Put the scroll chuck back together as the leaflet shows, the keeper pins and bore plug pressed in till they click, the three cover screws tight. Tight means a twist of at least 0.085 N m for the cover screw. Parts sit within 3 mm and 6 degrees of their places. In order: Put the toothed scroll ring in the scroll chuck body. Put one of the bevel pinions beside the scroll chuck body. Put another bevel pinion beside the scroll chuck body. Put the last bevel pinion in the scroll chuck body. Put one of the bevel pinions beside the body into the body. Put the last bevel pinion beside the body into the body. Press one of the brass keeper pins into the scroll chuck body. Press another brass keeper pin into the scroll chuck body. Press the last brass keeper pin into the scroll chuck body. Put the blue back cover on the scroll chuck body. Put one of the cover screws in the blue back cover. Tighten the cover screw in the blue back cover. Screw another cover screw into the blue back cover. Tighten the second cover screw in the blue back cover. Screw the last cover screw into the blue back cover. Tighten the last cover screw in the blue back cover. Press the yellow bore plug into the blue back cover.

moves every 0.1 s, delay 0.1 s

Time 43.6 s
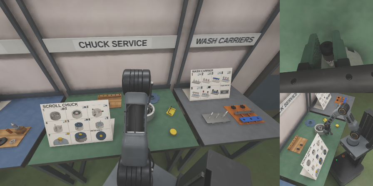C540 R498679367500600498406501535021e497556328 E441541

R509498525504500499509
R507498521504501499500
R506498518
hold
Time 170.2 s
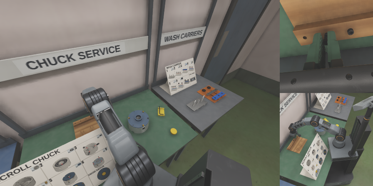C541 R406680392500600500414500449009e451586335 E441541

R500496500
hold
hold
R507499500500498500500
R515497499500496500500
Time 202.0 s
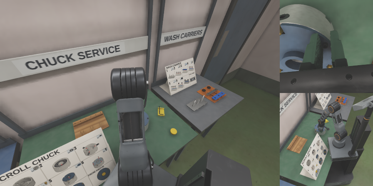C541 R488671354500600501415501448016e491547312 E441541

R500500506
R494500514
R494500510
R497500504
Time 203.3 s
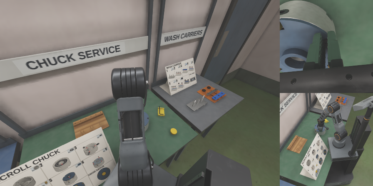C541 R487671357500600500415500448009e491548314 E441541

R500500500500542500500
R500500500500553500500
R500500500500552500500
R500500500500534500500
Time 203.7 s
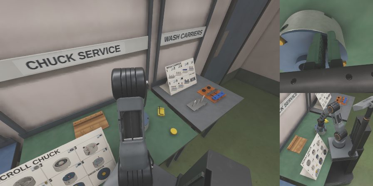C541 R487671357500600500400500494009e491548314 E441541

R500500500500514500500
hold
hold
R500500500500500500510
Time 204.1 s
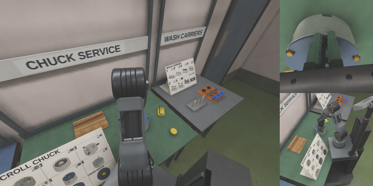C541 R487671358500600500403500525009e492548315 E441541

hold
hold
hold
hold
hold
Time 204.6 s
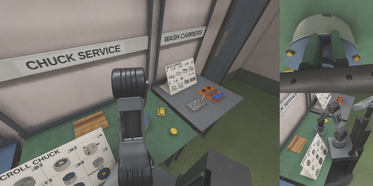C541 R487671358500600500403500525019e492548315 E441541

R500499500
R500493500
R503486499500499500540
R518485498500494500540
R537487496500489500540
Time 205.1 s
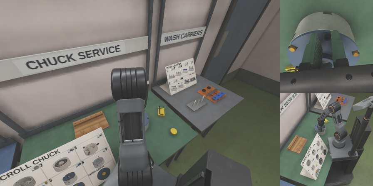C541 R488667357500600500403500523019e492546312 E441541

R554491495500485500540
R563495493500482500540
R567501492500480500540
R567506492500480500500
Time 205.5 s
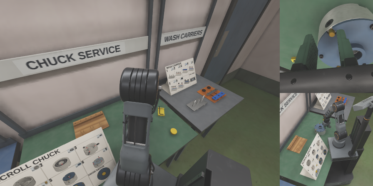C541 R511664355499600501400499501039e500545307 E441541

R567513492500480499500
R566517493500480499500
R566520493499481499500
R564521493499482499500
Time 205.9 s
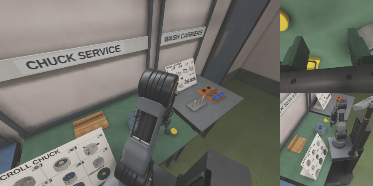C541 R535668353499600501403499476066e513548311 E441541

R559519493500483499500
R550516494500485499500
R536512495500489499500
R522508497500493499500
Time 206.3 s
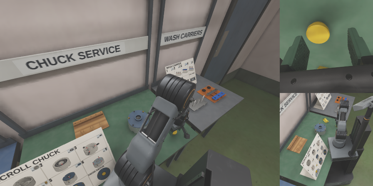C541 R559676350499600500412499453066e528556314 E441541

R510504499
hold
hold
hold
R498503505
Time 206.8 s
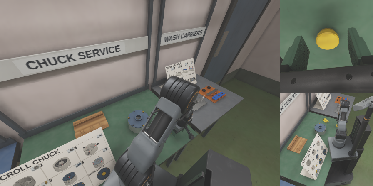C541 R565678349500600500415500448066e531558315 E441541

R496507509
R493513513
R493518514
R495518511
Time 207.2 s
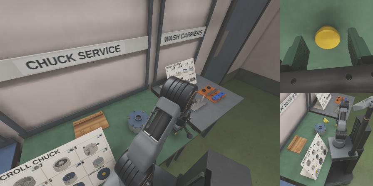C541 R563681352500600500415500448066e532560318 E441541

R498515505
R499508501
hold
hold
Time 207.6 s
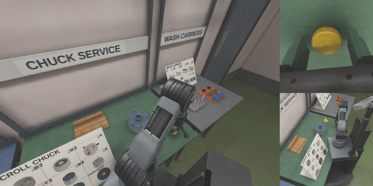C541 R562687355500600500415500448066e533565322 E441541

R500499500500500500460
R500500500500500500460
R500500500500500500460
R500500500500500500460
R500499500500500500460
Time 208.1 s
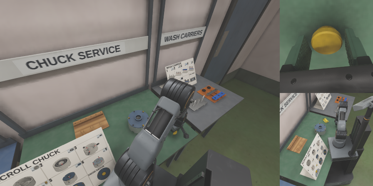C541 R562687355500600500415500448058e533565322 E441541

R500500500500500500490
R500499500500500500490
R500495500500500500490
R500490500500500500490
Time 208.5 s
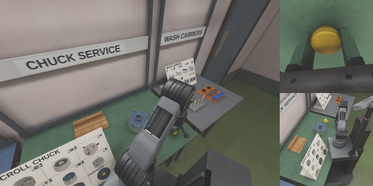C541 R562687355500600500415500448046e533564322 E441541

R500488499
R500489499
R500493500
hold
